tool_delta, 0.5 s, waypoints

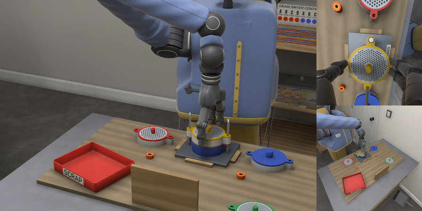R 162 783 1531, 0 100 -1, 41 1 91, 110, tips 0 -71 176, 15 62 178, -15 62 178. Base. Camera 874, 0 41 91, 100 1 0

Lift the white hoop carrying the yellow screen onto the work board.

R500500500500500500476t500521501i500483500m500483500 B500500500
